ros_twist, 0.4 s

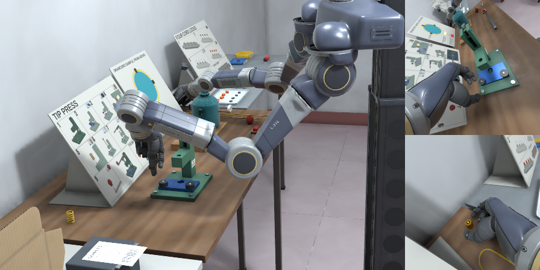R 624 -678 27, 78 5 -63, 7 -100 0, 25, tips 15 19 125, 15 74 126, 6 44 74, -10 40 66, -22 39 60. L 544 153 94, 0 0 -100, 4 100 0, 33, tips 15 -23 125, 24 -71 126, 6 -71 125, -10 -40 66, -21 -39 59. Base. Camera 258 1651 714, 10 -94 -33, -99 -8 -6

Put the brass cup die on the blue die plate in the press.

right_twist: {linear: {x: 0.016, y: 0.000, z: -0.011}, angular: {x: 0.00, y: 0.00, z: 0.00}}
right_gripper: {position: 0.014}
right_thumb: {thumb_x: 0.000, thumb_y: 0.012, thumb_z: 0.000}
right_index: {index_x: 0.000, index_y: -0.016, index_z: 0.000}
right_middle: {middle_x: 0.000, middle_y: 0.000, middle_z: 0.000}
right_ring: {ring_x: 0.000, ring_y: 0.000, ring_z: 0.000}
right_little: {little_x: 0.000, little_y: 0.000, little_z: 0.000}
left_twist: {linear: {x: 0.000, y: 0.000, z: 0.000}, angular: {x: 0.00, y: 0.00, z: 0.00}}
left_gripper: {position: 0.033}
left_thumb: {thumb_x: 0.000, thumb_y: 0.000, thumb_z: 0.000}
left_index: {index_x: 0.000, index_y: 0.000, index_z: 0.000}
left_middle: {middle_x: 0.000, middle_y: 0.000, middle_z: 0.000}
left_ring: {ring_x: 0.000, ring_y: 0.000, ring_z: 0.000}
left_little: {little_x: 0.000, little_y: 0.000, little_z: 0.000}
cmd_vel: {linear: {x: 0.000, y: 0.000}, angular: {z: 0.000}}
